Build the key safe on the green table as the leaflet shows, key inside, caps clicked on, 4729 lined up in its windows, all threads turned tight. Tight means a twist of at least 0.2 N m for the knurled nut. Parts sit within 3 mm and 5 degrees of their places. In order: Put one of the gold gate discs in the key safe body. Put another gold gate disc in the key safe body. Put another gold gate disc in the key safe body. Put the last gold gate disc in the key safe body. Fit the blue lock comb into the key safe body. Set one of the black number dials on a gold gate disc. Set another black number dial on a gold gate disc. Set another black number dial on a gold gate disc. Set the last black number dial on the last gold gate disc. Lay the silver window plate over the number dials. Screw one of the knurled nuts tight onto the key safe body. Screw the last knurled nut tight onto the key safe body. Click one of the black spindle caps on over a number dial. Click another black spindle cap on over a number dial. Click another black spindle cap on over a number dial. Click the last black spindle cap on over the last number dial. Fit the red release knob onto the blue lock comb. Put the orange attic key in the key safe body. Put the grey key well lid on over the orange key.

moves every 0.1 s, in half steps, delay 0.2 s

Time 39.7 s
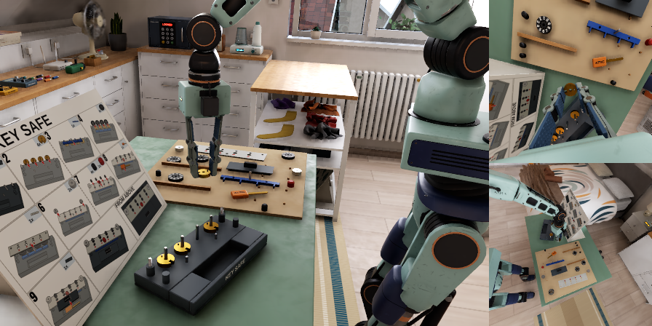C523 R480586451500600500591500540028e548460454

R500500454500422500500
R500498454500422500500
R500500454500422500500
R500500454499422498500
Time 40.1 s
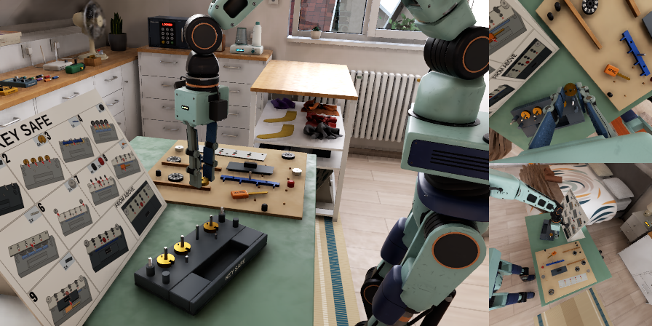C523 R480586441500600500554500584028e547461455

R499500452499422498500
R499500452498422501500
R500502454500422500500
R500500454500422500500
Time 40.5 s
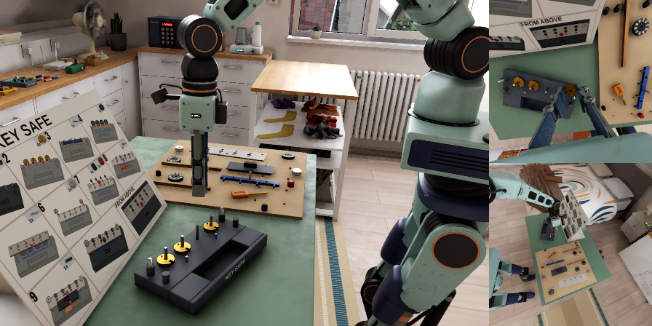C523 R480586431501600500497500600028e546463455

R500500454500422500500
R501502456500422500500
R501506458500426500500
R500516468499444498500
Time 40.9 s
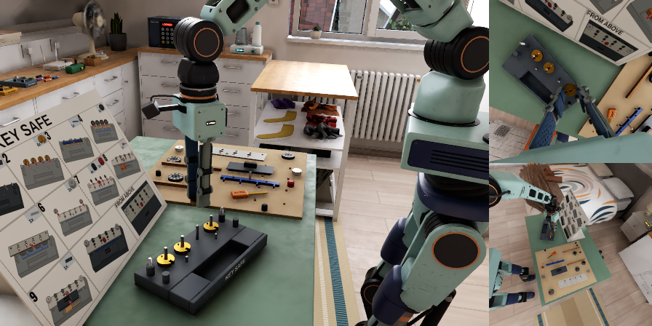C523 R480586421500600500442500581028e544465455

R499524477497464499500
R499526488498482501500
R499520496
R502510499
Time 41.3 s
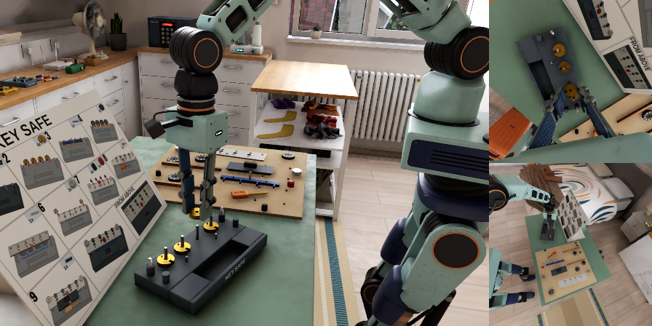C523 R480590414501600500416501554028e541470455

hold
hold
hold
R500506500
R501514497
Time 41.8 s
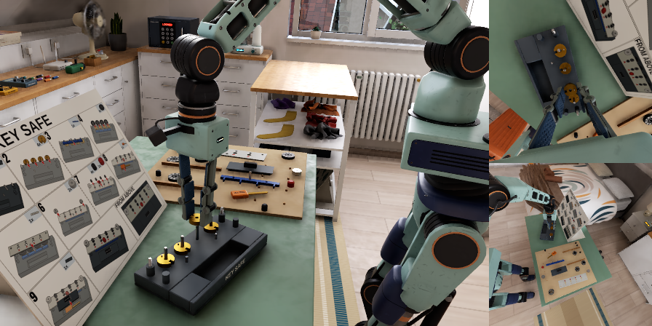C523 R480592414500600500416500554028e540471454

R501516497
R502512499
R500506500
hold
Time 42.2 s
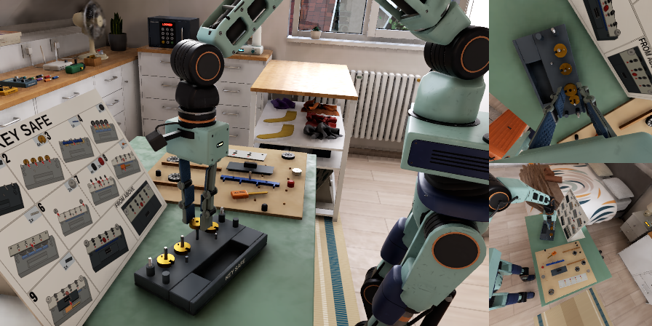C523 R480594414500600500416500554028e539472453

hold
hold
R500514500
R500526500
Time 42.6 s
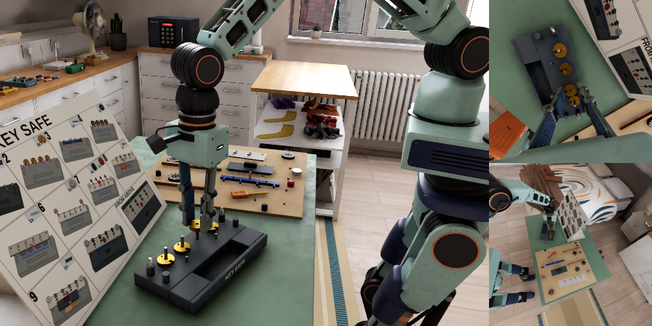C523 R480595414500600500416500554028e539473453

R500534500
R500530500
R500516500
R500504500
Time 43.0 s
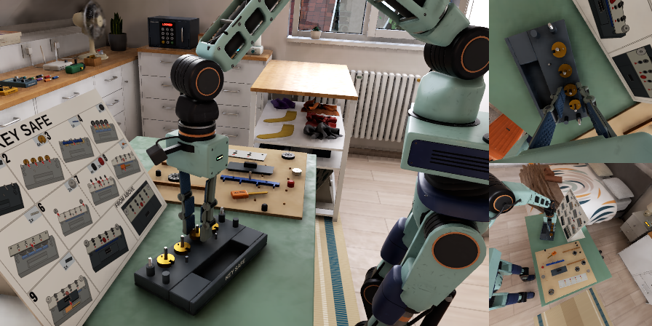C523 R481601414500600500416500554028e537475453

hold
hold
R500502500500500500510
R500502500500500500508
hold
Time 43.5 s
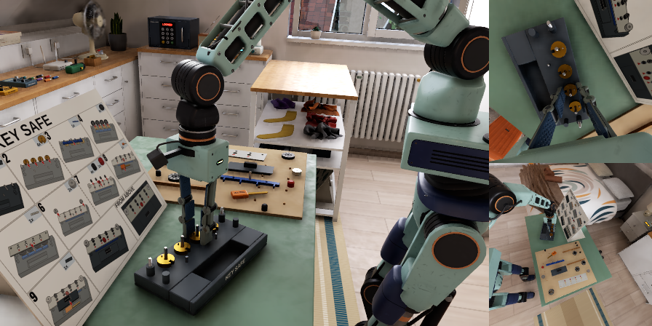C523 R481602414500600500416500554028e537476452

hold
hold
hold
R500472500
R502444506502502499500
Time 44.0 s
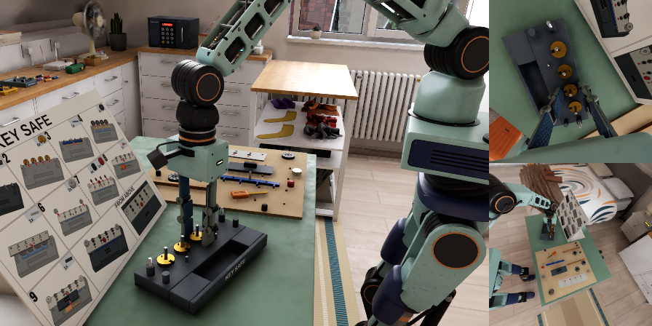C523 R480602414500600500416500554036e537476452

R511424531500514500500
R523426559500528500495
R534450593500544500500
R542482612499554498494
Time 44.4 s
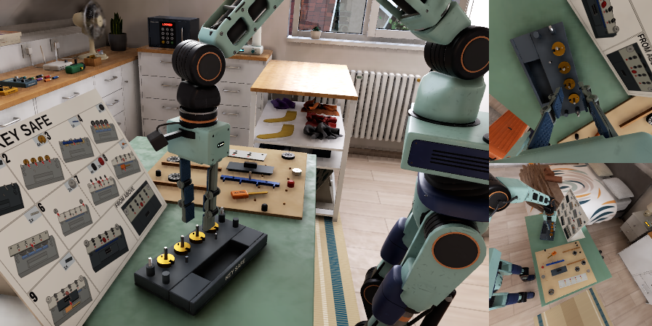C523 R481592416500600500418500557036e541469455

R543500620501558497500
R543502620501558497497
R546500621502558499500
R546498621502558499497
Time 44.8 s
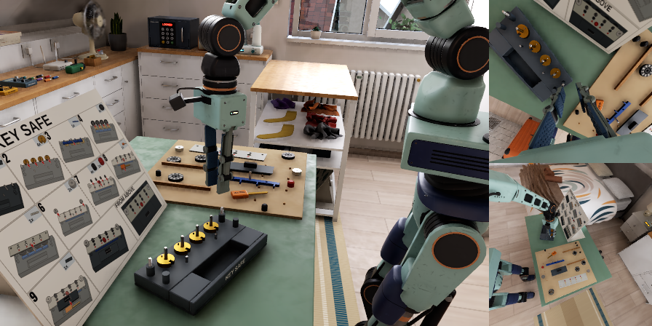C523 R490586439500600500445500583029e550457464

R545500619500558500500
R545504619500558500500
R543516613502558499500
R537528601502552499500
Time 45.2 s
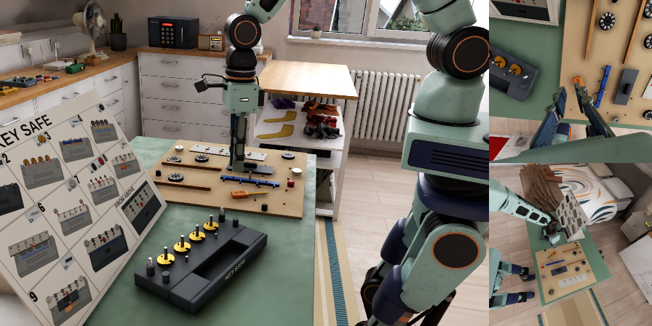C523 R499586465500600500486500599022e557450473

R523544566501532497500
R511552531501512497497
R502542511
R501524502
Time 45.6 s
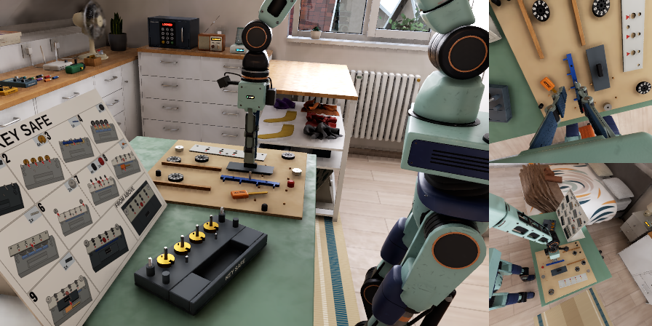C523 R507592486500600499522501598023e558450481

R500510500501498502500
hold
hold
hold
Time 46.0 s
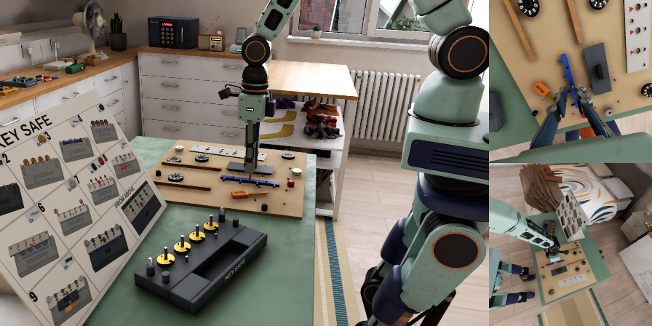C523 R507598487501600500522500597019e554454482

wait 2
R501510504
R502522506
R501526504
R499522503
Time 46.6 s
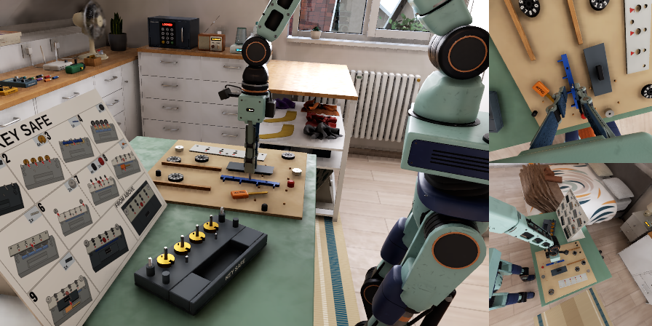C523 R507599487500600500522500598020e554454482

R500518500
R500512500
R500506500
hold
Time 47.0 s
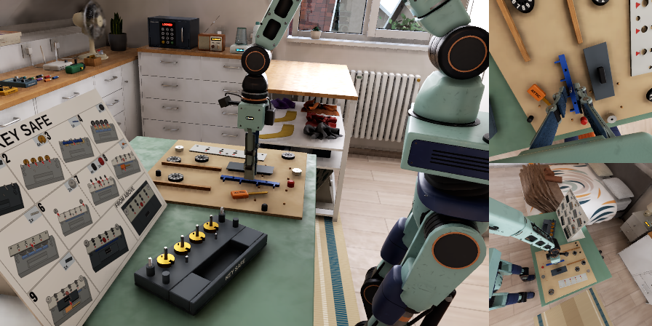C523 R507604488500600500522500598020e550457483

hold
hold
R500500500500500500480
hold
hold
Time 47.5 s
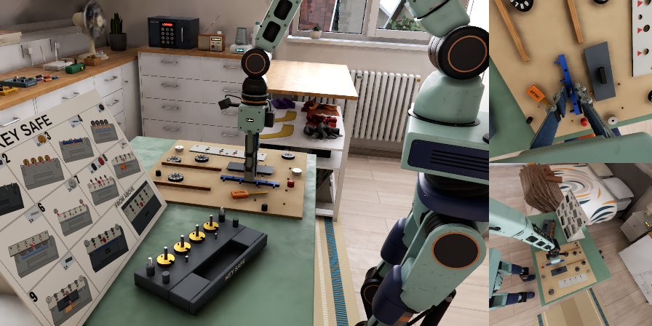C523 R507604488500600500522500598019e550458483

hold
hold
hold
hold
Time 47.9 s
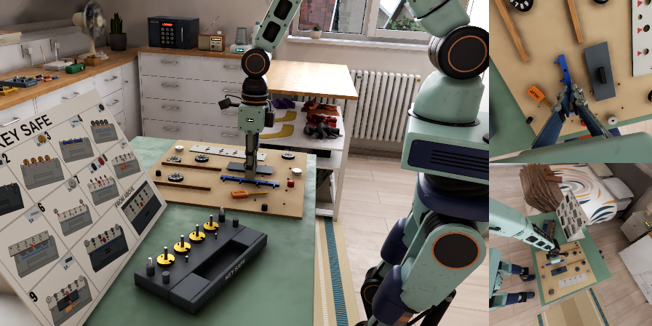C523 R508604488500600500522500598005e550458483

hold
R500468500
R499436498
R497412485500504500500
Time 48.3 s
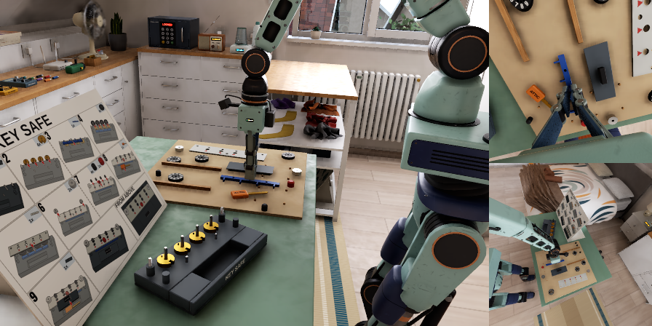C523 R508604488501600500522500598005e550458483

R493408468500514500500
R482434438500538500500
R472466413499564498500
R466490393499576498500
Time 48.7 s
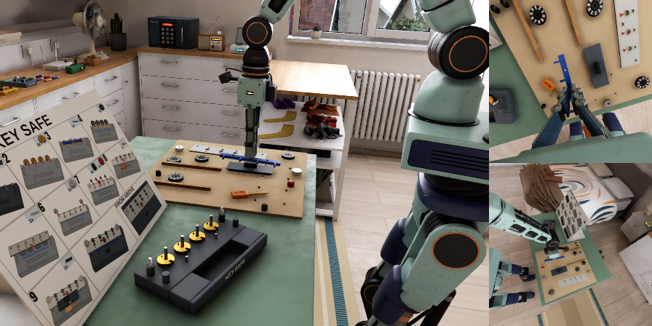C523 R506586483500600500530500595005e560448479

R466498386500578500500
R466500383501578502500
R467500380500578500500
R465500381500578500500
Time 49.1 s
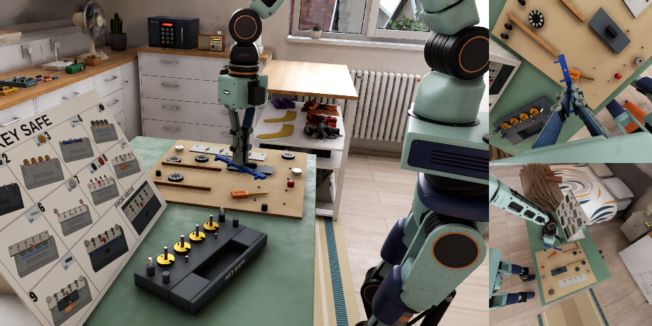C523 R499583460501600500576499565005e559449464

R466498383500578500500
R465498381498580501500
R466500383499578503500
R466500383501578502500
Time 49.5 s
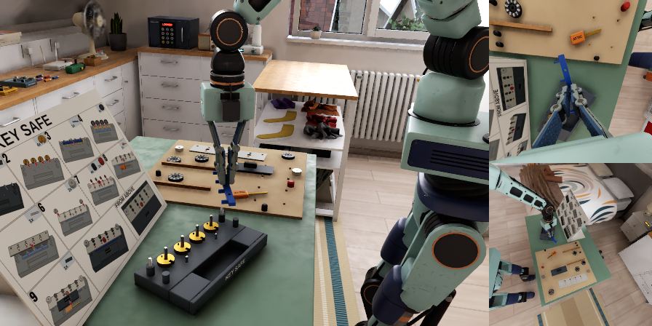C523 R493583438502600500598498519005e557455446

R467502387501574502500
R474518416498558501500
R484532445498538501500
R491530477498518501500
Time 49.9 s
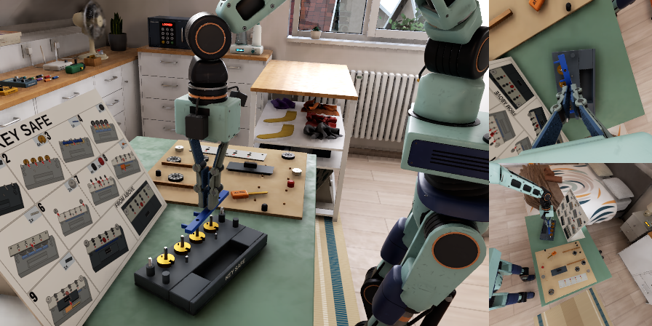C523 R485584410502600500590499457005e555465429

R498520494
R500510500
hold
hold
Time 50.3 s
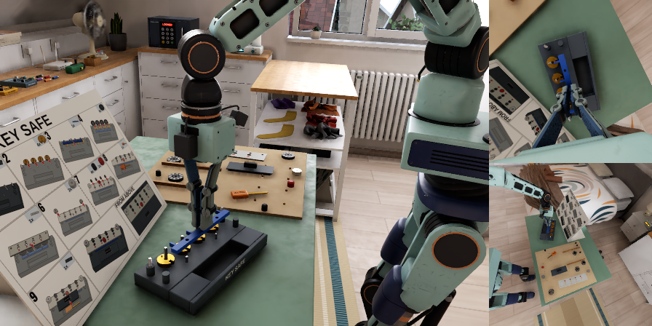C523 R483590405501600500585499447005e553471424

hold
R499504503
R499510503
R499510503
R498506501
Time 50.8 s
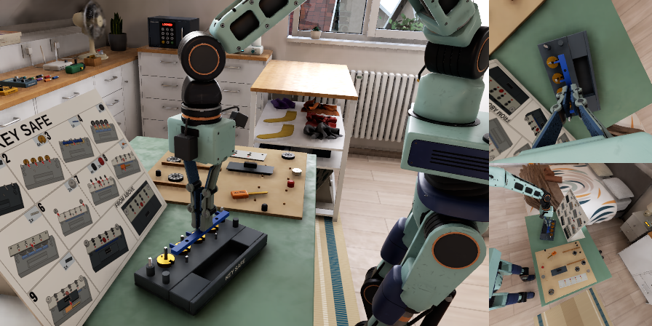C523 R483590405501600500585499447005e553471424

R500502500
hold
hold
hold
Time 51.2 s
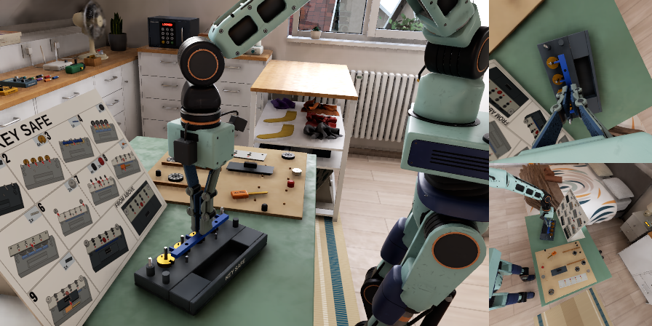C523 R483592406501600500585499447005e552472424

R500512500500502500500
R500526500
R500528500
R498518501
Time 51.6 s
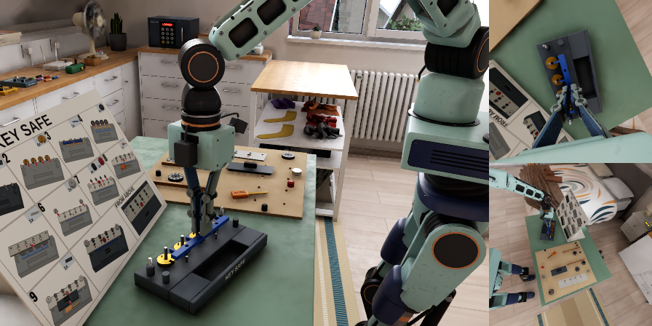C523 R483594406501600500584499446005e552473424

R500508500
hold
hold
hold
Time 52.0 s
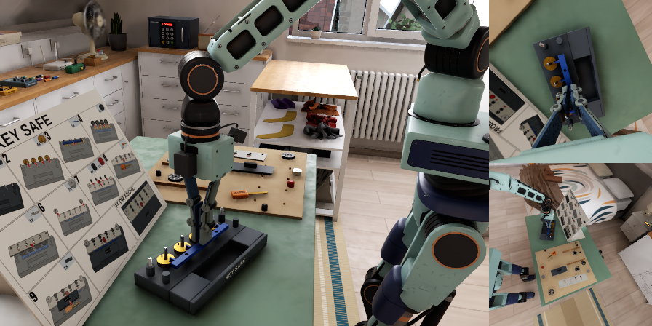C523 R483598406501600500584499446005e551475424

R501508502
R501516502
R500512500
hold
hold
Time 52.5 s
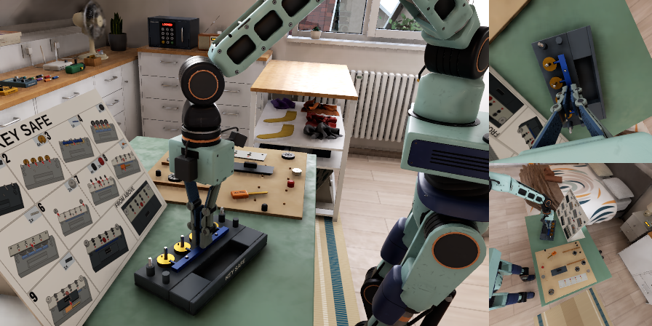C523 R483600406501600500584499446005e550476423

R500502500500500500510
R500502500500500500507
hold
hold
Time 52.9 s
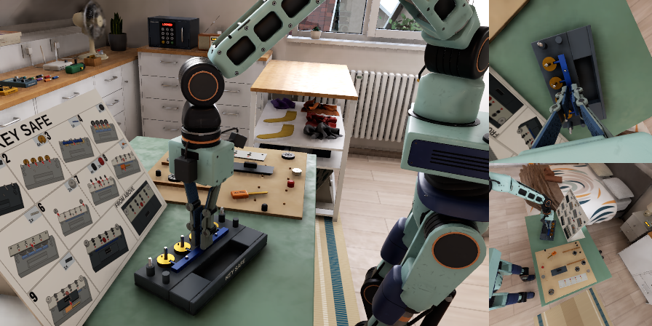C523 R483600406501600500584499446012e550477423

hold
hold
R499470503
R499440513500500500504
R496430551500496500500
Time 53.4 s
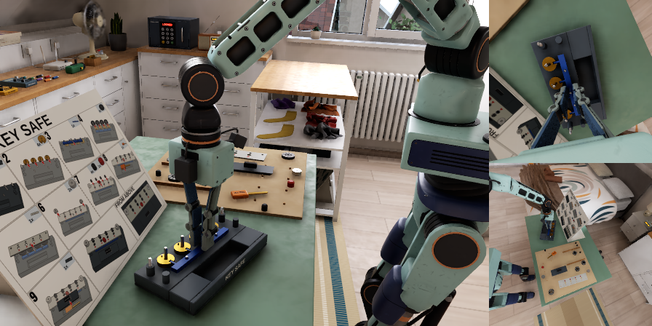C523 R483600406501600500584499446013e550477423

R493444592500494500509
R487468620500494500500
R488490632500492500504
R489500633501492497500
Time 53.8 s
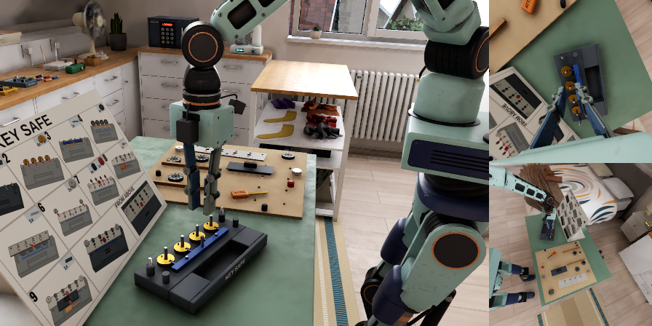C523 R482586419500600499586499448022e553467430

R487500637502492499505
R489500636500492500500
R489500636500494500505
R488500632501494502500
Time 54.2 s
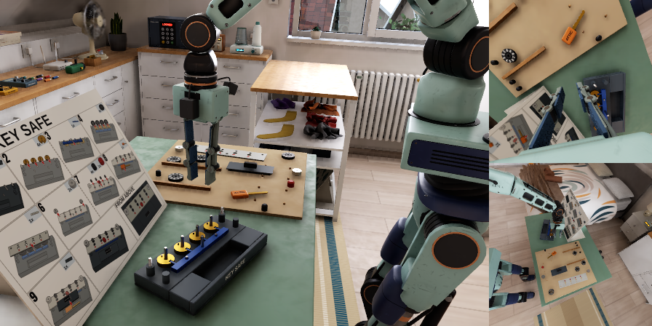C523 R479586448501600500589499454031e549463444

R488500632503492501504
R489500636502492499500
R489500636500492500505
R487500634501492502500
